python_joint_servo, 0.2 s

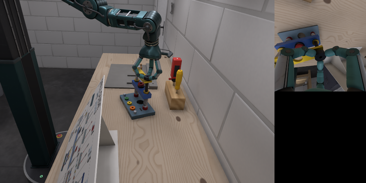R joints 29 62 28 22 -94 83, 588 -278 183, -11 -28 -95, -33 -90 30, 27, tips 0 -22 135, 19 11 136, -19 11 136. Torso joints 812. Base. Camera 500 -1008 547, 6 86 -51, 100 -4 4
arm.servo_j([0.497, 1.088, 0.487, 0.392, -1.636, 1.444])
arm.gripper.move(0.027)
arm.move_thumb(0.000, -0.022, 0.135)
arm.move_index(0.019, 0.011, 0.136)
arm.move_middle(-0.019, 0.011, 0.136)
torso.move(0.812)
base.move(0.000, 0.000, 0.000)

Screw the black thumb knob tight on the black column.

arm.servo_j([0.496, 1.089, 0.485, 0.364, -1.435, 1.931])
arm.gripper.move(0.012)
arm.move_thumb(0.000, -0.020, 0.134)
arm.move_index(0.014, 0.007, 0.132)
arm.move_middle(-0.013, 0.007, 0.132)
